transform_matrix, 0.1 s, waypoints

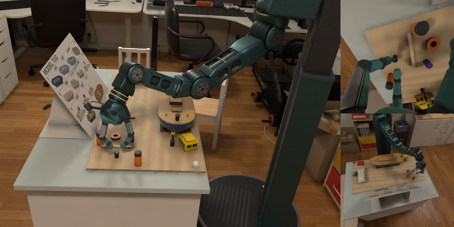R 496 468 65, 0 1 -100, -44 -90 0, 90, tips 0 -23 152, 98 57 134, -20 11 153. Base. Camera 105 1292 716, 21 -84 -51, -96 -28 6
matrix: 0.899 -0.438 -0.001 0.496 -0.438 -0.899 0.006 0.468 -0.004 -0.005 -1.000 0.065; gripper: 0.090; thumb: 0.000 -0.023 0.152; index: 0.098 0.057 0.134; middle: -0.020 0.011 0.153
base: 0.000 0.000 0.000

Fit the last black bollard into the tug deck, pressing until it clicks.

matrix: 0.903 -0.430 0.003 0.496 -0.430 -0.903 -0.001 0.468 0.003 0.000 -1.000 0.073; index: 0.099 0.057 0.134; middle: -0.019 0.011 0.153
